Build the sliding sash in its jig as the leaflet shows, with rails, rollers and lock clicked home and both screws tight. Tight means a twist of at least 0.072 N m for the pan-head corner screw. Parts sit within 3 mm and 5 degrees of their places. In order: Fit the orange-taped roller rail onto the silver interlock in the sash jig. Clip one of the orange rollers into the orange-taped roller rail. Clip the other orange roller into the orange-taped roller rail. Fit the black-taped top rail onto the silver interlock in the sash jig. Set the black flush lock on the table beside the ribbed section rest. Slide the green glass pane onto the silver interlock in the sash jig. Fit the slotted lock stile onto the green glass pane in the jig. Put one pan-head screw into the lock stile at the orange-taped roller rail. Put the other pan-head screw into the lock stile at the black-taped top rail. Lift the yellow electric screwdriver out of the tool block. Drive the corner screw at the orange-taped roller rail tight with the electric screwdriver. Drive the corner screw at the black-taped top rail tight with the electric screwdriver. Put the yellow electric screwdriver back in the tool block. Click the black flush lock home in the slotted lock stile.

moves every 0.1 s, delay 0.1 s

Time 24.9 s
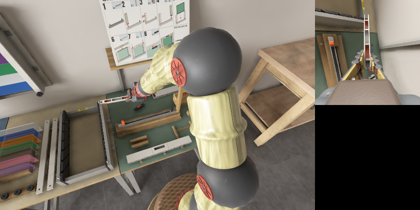C551 R456668404458577548484442580018e518539306 E481552

R497494508503502496500
R497494507502502496500
R496495507502502497500
R495496508503502497500
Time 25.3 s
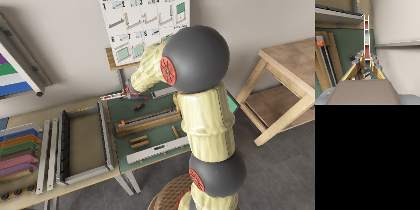C551 R454666409466578553483440578018e514538307 E481552

R496495507503502496500
R495491507502503492500
R491487509501504487500
R489485506500505482500
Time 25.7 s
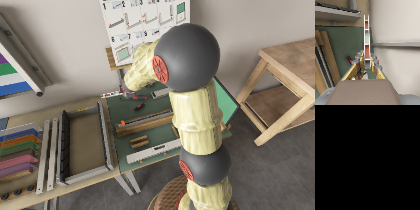C551 R451665412473577558482437576018e511538308 E481552

R488484499498505481500
R491482492498505482500
R496481488497505483500
R499481483496505484500
